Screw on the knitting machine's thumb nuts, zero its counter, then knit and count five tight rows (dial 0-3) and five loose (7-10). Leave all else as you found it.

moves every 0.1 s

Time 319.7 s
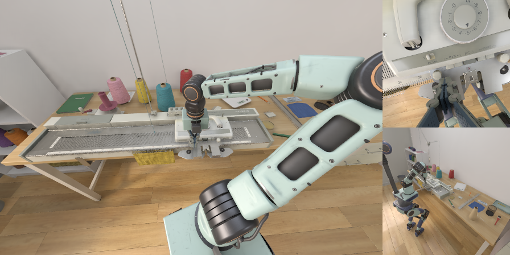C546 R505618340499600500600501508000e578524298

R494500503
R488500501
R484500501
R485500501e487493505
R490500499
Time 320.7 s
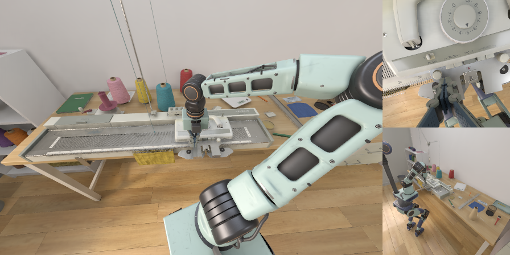C546 R505618340499600500600501508000e578523298

R494500503
R488500501
R485500501
R485500501
R491500499
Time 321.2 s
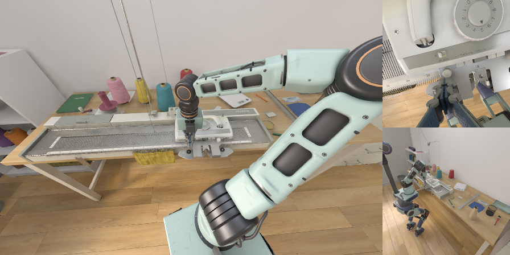C546 R499618340500600500600500508000e574522301

R498500497
R511500498
R520500500
R515500503
R504500505
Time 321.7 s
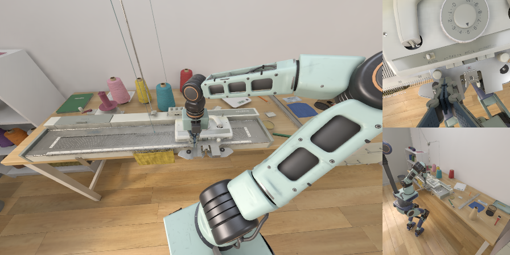C546 R505618340499600500600501508000e578524298

R494500504
R489500501
R485500501
R485500501
R490500499
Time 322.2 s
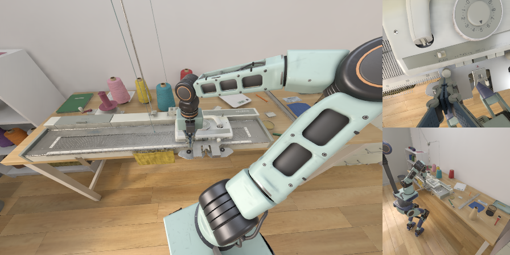C546 R500618340500600500600500508000e574522302

R497500497
R510500498
R520500500
R516500504
R505500505
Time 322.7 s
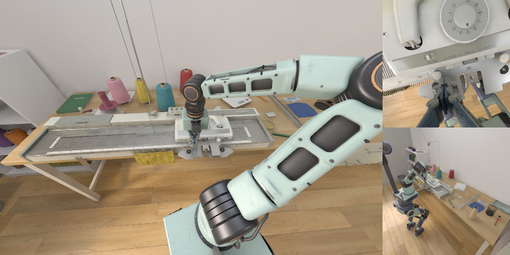C546 R505618340499600500600501508000e578524298

R494500503
R488500501
R484500501e486492507
R485500501
R490499499
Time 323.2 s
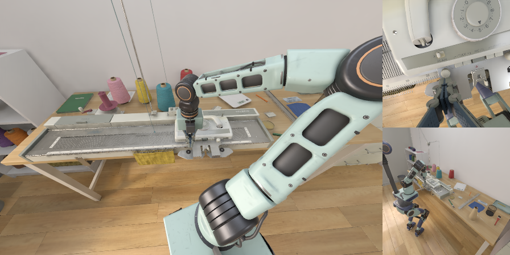C546 R500618340500600500600500508000e574521301

R495500497
hold
hold
hold
R504499499500509500500
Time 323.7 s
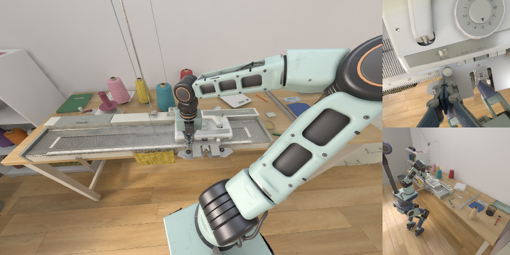C546 R499618339500600500600500506000e573521301

R508498498500516500526
R506499498500512500500
hold
hold
R500500500
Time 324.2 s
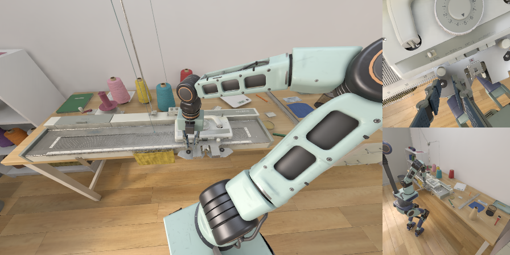C546 R501618338500600500600500492026e573519297

hold
R500500501
R500500505500496500500
R500500509500492500500
R500500511500490500500
R500500509500489500500
